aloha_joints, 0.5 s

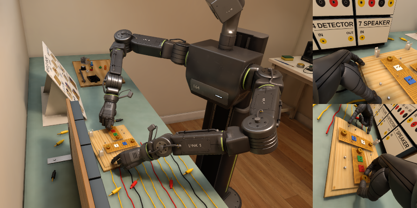R joints 100 73 -122 119 70 -33 19, 462 -251 23, -1 0 -100, 81 59 -1, 5, tips 14 26 90, 15 52 92, 5 36 62, -8 34 55, -18 33 50. L joints 83 27 -108 90 63 -17 78, 552 -56 26, -19 -62 -76, -95 30 -1, 57, tips 13 11 103, 13 -81 106, 5 -36 62, -9 -33 56, -18 -33 51. Torso joints 645. Base. Camera 1036 514 679, -65 -58 -48, -69 72 8
[1.445, 0.469, -1.884, 1.563, 1.102, -0.298, 1.353, 0.70, 0.013, 0.011, 0.103, 0.013, -0.081, 0.106, 0.005, -0.036, 0.062, -0.009, -0.033, 0.056, -0.018, -0.033, 0.051, 1.751, 1.269, -2.138, 2.078, 1.217, -0.577, 0.323, 0.07, 0.014, 0.026, 0.090, 0.015, 0.052, 0.092, 0.005, 0.036, 0.062, -0.008, 0.034, 0.055, -0.018, 0.033, 0.050, 0.645, 0.000, 0.000, 0.000]

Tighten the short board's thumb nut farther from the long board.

[1.449, 0.464, -1.895, 1.559, 1.122, -0.301, 1.347, 0.67, 0.013, 0.010, 0.103, 0.010, -0.076, 0.106, 0.005, -0.036, 0.063, -0.008, -0.033, 0.056, -0.018, -0.033, 0.050, 1.626, 1.240, -2.021, 2.212, 0.711, -0.899, 1.179, 0.00, 0.018, 0.052, 0.073, 0.021, 0.027, 0.071, 0.005, 0.036, 0.058, -0.008, 0.034, 0.052, -0.018, 0.033, 0.048, 0.645, 0.000, 0.000, 0.000]
